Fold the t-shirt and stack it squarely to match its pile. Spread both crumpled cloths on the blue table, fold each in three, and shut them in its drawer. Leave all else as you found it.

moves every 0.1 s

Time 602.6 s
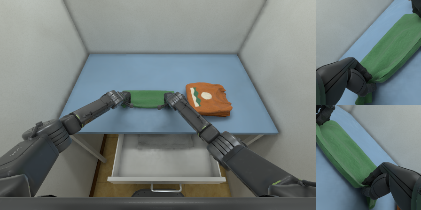C555 R513671373499600509482491598002t513525605i520538604m503541605r490539603l477540592e555611283 L456672375501600508483508402002t514478604i518464603m504463605r489462602l476460592e420599288 E500554

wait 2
R501500499 L501500499
R501497499501500500500 L501497499501500500500
R502492500502500500500 L501491500502500500500
R502486501503500500500 L500485500504500500500
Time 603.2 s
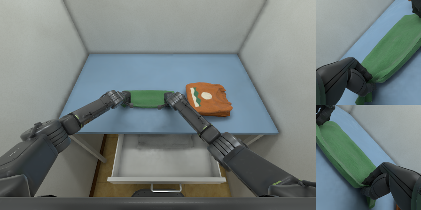C555 R514670372499600509482490598002t513525605i520538604m504541605r490539603l477540592e555611282 L456670374501600509483509402001t514477604i518464603m504463605r489462602l476460592e419599287 E500554

R502480501504500501500 L500480500504500500500
R501477501504500501500 L500478500505500500500
R502477501505500500500 L500478501505500500500
R502478501505500500500 L501478502505500499500
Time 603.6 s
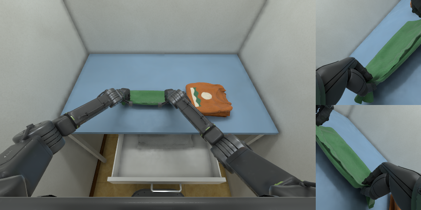C555 R514664373499599513482487598002t513525605i520538604m504541605r490539603l477540592e558612281 L456665375501599513483513402001t514477604i518464603m504463605r489462602l476460592e415598285 E500554

R501481501 L501480502504500499500
R501484501503500500500 L501483501504500500500
R501489501 L501488500
R501493500
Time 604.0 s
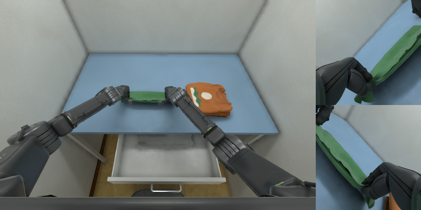C555 R514659374499598517482483597002t513525605i520538604m504541605r490539603l477540592e559612280 L456659376501598518483518403001t514477604i518464603m504463605r489462602l476460592e413597284 E500554

hold
hold
hold
R501497498501499500500 L500496499
R501494498 L500493498
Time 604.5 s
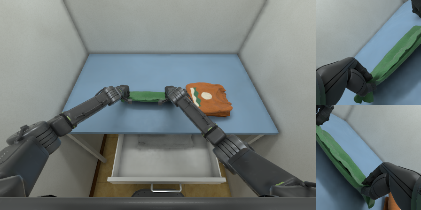C555 R514658374499598518482482597002t513525605i520538604m504541605r490539603l477540592e560612280 L456658376501598518483518403001t514477604i518464603m504463605r489462602l476460592e413597284 E500554

R501490497 L500489497501500500500
R501486497501499500500 L501486497
R500483496502499500500 L501483496502499499500
R501481495503499500500 L501480495502499499500
